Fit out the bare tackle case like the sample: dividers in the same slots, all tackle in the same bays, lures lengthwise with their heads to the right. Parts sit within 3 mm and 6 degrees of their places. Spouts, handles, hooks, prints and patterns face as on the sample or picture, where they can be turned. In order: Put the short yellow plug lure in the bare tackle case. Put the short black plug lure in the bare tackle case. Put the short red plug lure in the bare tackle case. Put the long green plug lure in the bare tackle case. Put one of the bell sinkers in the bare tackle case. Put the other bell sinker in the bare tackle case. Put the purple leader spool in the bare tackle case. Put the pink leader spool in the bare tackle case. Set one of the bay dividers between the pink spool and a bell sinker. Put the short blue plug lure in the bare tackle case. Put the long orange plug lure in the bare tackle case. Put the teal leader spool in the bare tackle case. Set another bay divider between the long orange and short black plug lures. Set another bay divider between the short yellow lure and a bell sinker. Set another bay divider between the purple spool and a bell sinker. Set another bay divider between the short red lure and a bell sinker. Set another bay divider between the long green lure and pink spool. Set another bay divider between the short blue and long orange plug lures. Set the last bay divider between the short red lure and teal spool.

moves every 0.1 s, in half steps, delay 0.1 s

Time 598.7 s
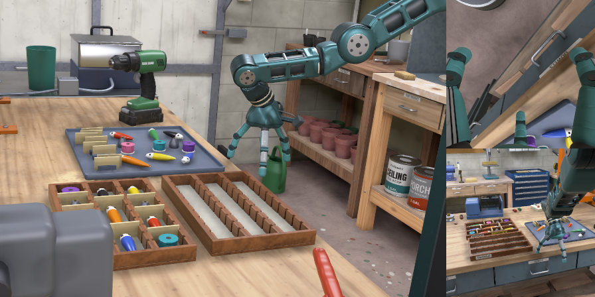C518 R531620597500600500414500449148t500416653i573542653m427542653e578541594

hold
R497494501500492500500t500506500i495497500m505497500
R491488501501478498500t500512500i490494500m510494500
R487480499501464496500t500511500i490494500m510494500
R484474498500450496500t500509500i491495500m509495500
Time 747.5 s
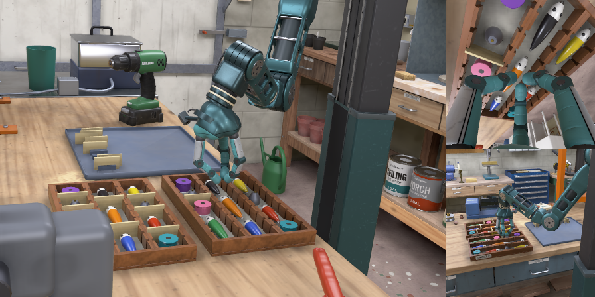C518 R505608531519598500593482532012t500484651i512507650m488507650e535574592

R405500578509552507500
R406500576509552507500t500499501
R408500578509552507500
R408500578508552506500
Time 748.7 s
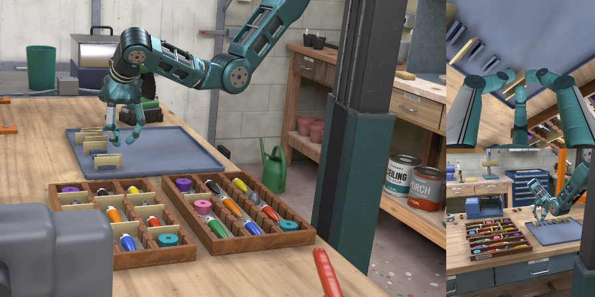C518 R443608583505600500562497422020t500481653i515509652m484509652e507567602

R426498561502542507500
R444498548502534504500
R461500533500524503500
R479500517500510503500
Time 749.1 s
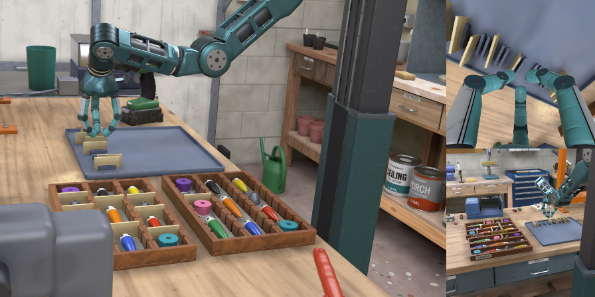C518 R428608595501600500537499407020t500481653i515509652m484509652e494558605

hold
hold
hold
hold
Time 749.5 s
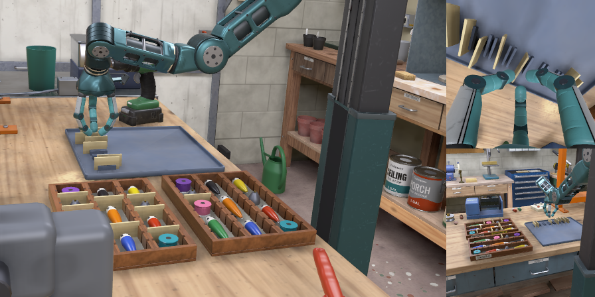C518 R426608596500600500534500406020t500481653i515509652m484509652e492556606

hold
R501514498
R501528498
R503532500
R500528500t500503499i498499500m502499500
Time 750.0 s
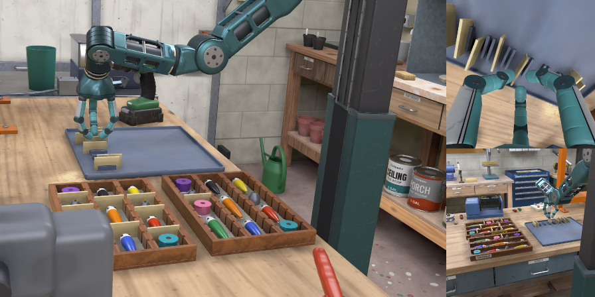C518 R426610596500600500534500406020t500481653i515509652m484509652e493557606

R500522500t500506499i496498500m504498500
R500514500t500505500
R500508500t500504500i496498500m504498500
Rt500504500i496498500m504498500
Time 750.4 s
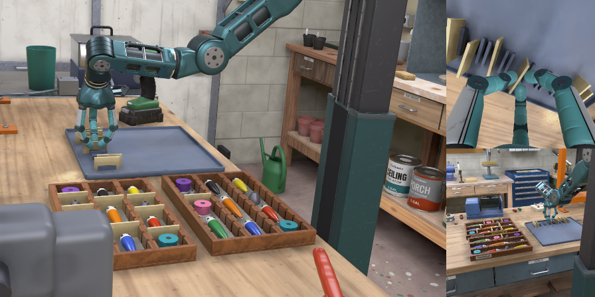C518 R426616596500600500534500406012t500486652i513507652m487508652e493557606

R500500500t500505500i496498500m504498500
Rt500499500i498499500m504497500
Ri501500500m505497500
Rm506497499
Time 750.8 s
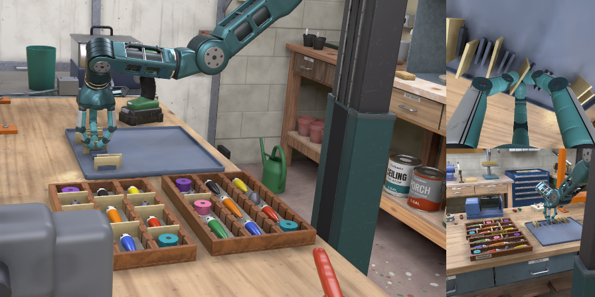C518 R426616596500600500535500406007t500488653i510506653m490506653e493557606

Rt500502499i498499499m502499499
Rt500511495i488493493m510494493
Rt500519490i478487485m519489485
Rt500524485i474485479m526485477
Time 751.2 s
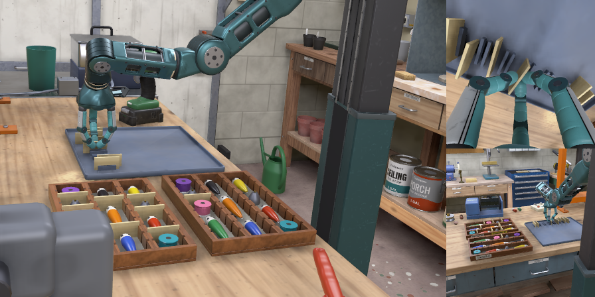C518 R426616596500600500535500406005t500487653i510506652m493504653e493557606

Ri476486481m525485479
R500498500t500522486i476486480
R500482500m525485479
R500462500
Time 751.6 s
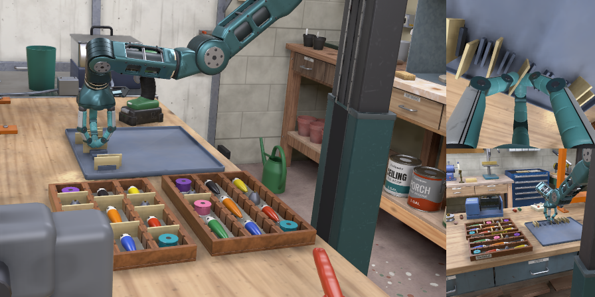C518 R426616596500600500535500406000t500489652i506503650m495503651e493557606

R502456497498504503500
R506458492494508508500
R512470482483518515500
R518484471471528523500
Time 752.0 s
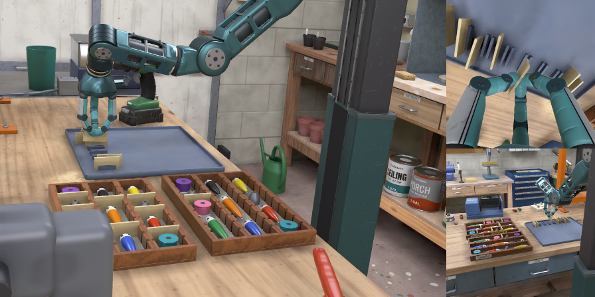C518 R427607595497600498532499405000t500489652i506503650m495503651e494558606

R524492463460538527500
R530496455452546528500
R533500452449550523500
R534502450445552518500
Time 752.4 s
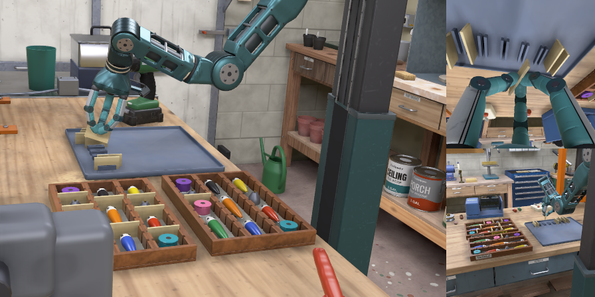C518 R430605588477595478511480403000t500489652i506503650m495503651e505568610

R535502449444554512500
R538502446445554505500
R543502445447556499500
R549502444449560493500
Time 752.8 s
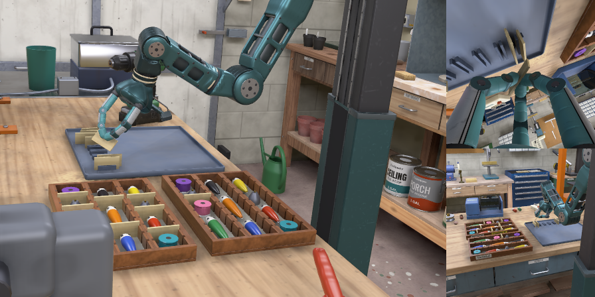C518 R438605576452576457479442421000t500489652i506503650m495503651e518576615

R559502445454564487500
R565500447460564483500
R575500447465566480500
R587500449469568475500
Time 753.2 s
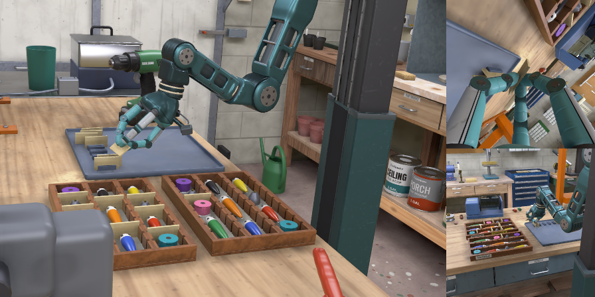C518 R451605562434564459444423469000t500489652i506503650m495503651e529580615

R594500452474568469500
R597498455476566463500
R595496460477562459500
R590496464478560454500
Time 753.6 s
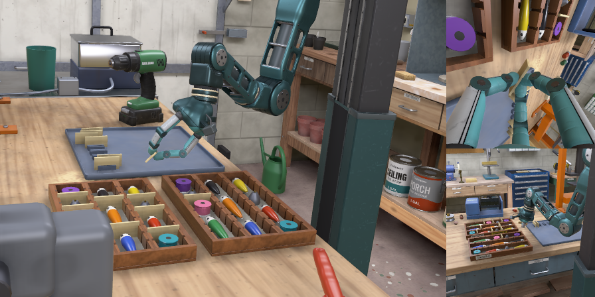C518 R472605552434572480425436518000t500489652i506503650m495503651e535581612

R580498466478558450500
R570498469480558448500
R564500471483558448500
R558502472487558449500
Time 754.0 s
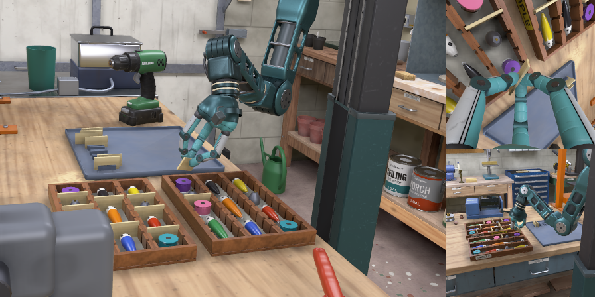C518 R489605545453588491424466555000t500489652i506503650m495503651e535580607

R551504474493554451500
R544506476499550456500
R533514480503540467500
R523518487503528477500
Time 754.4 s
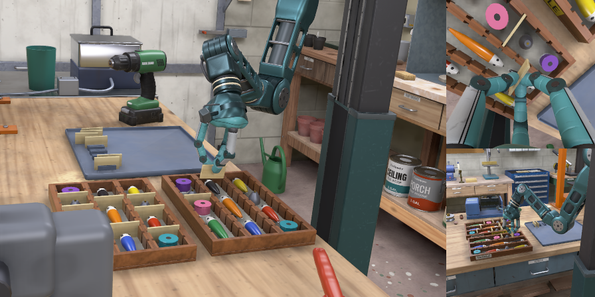C518 R502605539486599497448495585000t500489652i506503650m495503651e533578604

R512512494501514488500
hold
hold
R499500502
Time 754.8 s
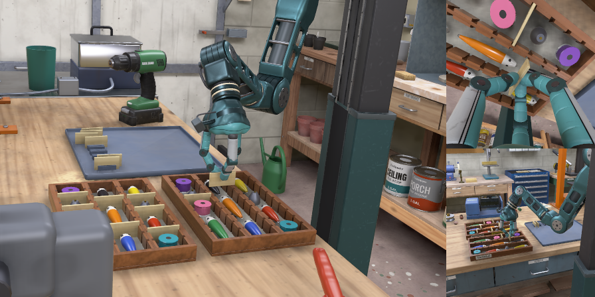C518 R507608537500600500463500593000t500489652i506503650m495503651e533578603

hold
hold
R499506502499498502500
R500512503
R500510503499498502500
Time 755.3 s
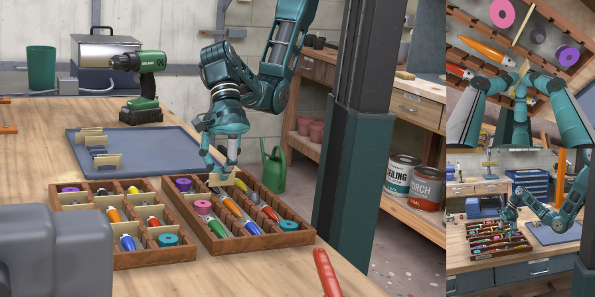C518 R507609537500600500462500593000t500489652i506503650m495503651e533578604

R502508501
R500508500
R500510500
hold
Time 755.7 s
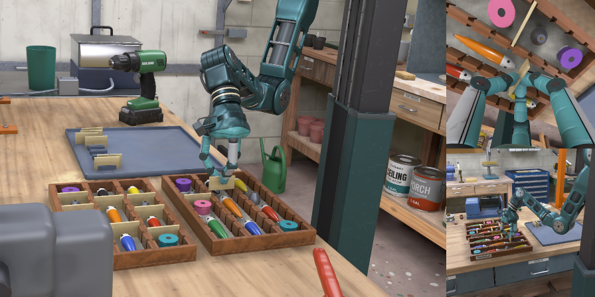C518 R507611537499600499462500592000t500489652i506503650m495503651e534579605

hold
hold
R500504500
R500508500
R500516500
